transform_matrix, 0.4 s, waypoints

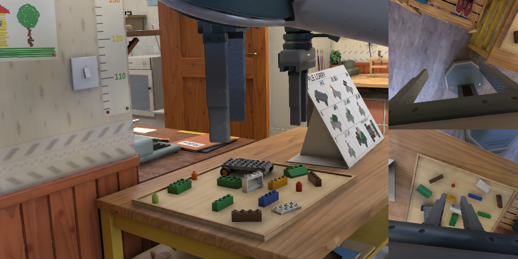R 441 -453 993, 0 0 -100, 27 96 0, 36. L 515 88 1090, 0 0 -100, 0 -100 0, 128. Base. Camera 404 717 1212, 24 -95 -20, -97 -24 -5
right matrix: -0.962 0.272 -0.002 0.441 0.272 0.962 -0.002 -0.453 0.002 -0.002 -1.000 0.993; gripper: 0.036
left matrix: 1.000 0.001 -0.002 0.515 0.001 -1.000 0.002 0.088 -0.002 -0.002 -1.000 1.090; gripper: 0.128
base: 0.000 0.000 0.000

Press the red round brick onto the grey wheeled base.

right matrix: -0.930 0.367 0.000 0.440 0.367 0.930 0.002 -0.453 0.001 0.002 -1.000 0.895
left matrix: 1.000 0.001 -0.001 0.515 0.001 -1.000 0.001 0.088 -0.001 -0.001 -1.000 1.090
